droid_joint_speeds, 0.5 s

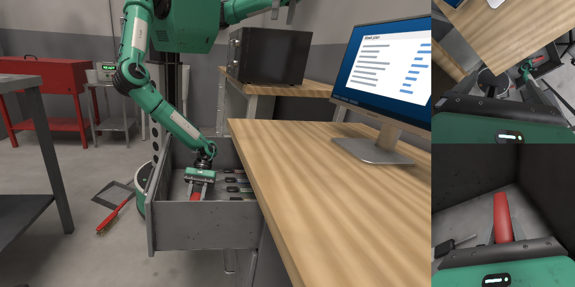R joints 35 32 -89 65 2 -76 -47, 549 -407 41, 40 -68 -62, -86 -50 0, 35. L joints 104 7 -87 77 -78 97 -109, 603 -60 649, 0 0 -100, 0 -100 0, 110. Torso joints 674. Camera 976 -849 532, -57 72 -39, 76 64 6

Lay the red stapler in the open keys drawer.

[0.00, 0.00, 0.00, 0.00, 0.00, 0.00, 0.00, 0.44, 0.00, 0.00, 0.00, 0.00, 0.00, 0.00, 0.00, 0.00, 0.000]
